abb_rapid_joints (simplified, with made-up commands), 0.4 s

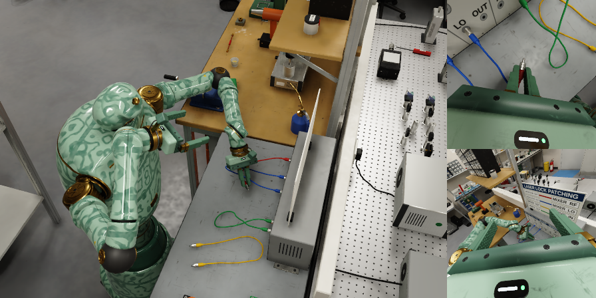R joints 115 39 -42 118 -113 86 20, 367 -46 565, 54 79 -29, 81 -58 -8, 110. L joints 89 56 -91 120 -123 65 0, 474 155 97, 32 -41 -86, -76 -65 2, 12. Torso joints 348. Base. Camera 752 -866 1475, -22 63 -75, 95 32 -1
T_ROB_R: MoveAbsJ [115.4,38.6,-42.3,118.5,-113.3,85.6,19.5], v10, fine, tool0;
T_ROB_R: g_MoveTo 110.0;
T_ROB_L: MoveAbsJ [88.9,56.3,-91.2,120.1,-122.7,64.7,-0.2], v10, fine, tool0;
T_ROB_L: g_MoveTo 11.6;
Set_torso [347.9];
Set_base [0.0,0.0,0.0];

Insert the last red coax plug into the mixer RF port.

T_ROB_L: MoveAbsJ [90.5,51.4,-89.8,118.0,-139.5,77.2,28.3], v150, fine, tool0;
T_ROB_L: g_MoveTo 0.0;
Set_base [0.1,0.0,0.0];
